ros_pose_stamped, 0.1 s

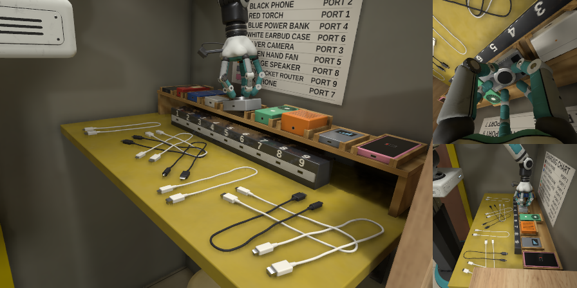R 632 19 156, 2 -22 -98, 100 -3 3, 48, tips 0 -32 146, 31 -10 147, 19 26 146, -19 26 147, -31 -10 146. Base. Camera 28 -582 300, 62 71 -34, 77 -64 5
pose: {position: {x: 0.6322, y: 0.0185, z: 0.1561}, orientation: {x: 0.715, y: 0.690, z: -0.068, w: 0.085}}
gripper: {position: 0.0484}
thumb: {thumb_x: 0.0000, thumb_y: -0.0322, thumb_z: 0.1464}
index: {index_x: 0.0307, index_y: -0.0101, index_z: 0.1465}
middle: {middle_x: 0.0188, middle_y: 0.0261, middle_z: 0.1464}
ring: {ring_x: -0.0189, ring_y: 0.0261, ring_z: 0.1465}
little: {little_x: -0.0309, little_y: -0.0102, little_z: 0.1464}
base: {forward: 0.0000, left: 0.0000, turn_left: 0.000}

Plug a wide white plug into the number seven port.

pose: {position: {x: 0.6322, y: 0.0177, z: 0.1510}, orientation: {x: 0.716, y: 0.690, z: -0.067, w: 0.085}}
gripper: {position: 0.0489}
index: {index_x: 0.0305, index_y: -0.0105, index_z: 0.1468}
middle: {middle_x: 0.0190, middle_y: 0.0263, middle_z: 0.1465}
ring: {ring_x: -0.0190, ring_y: 0.0269, ring_z: 0.1465}
little: {little_x: -0.0310, little_y: -0.0103, little_z: 0.1464}
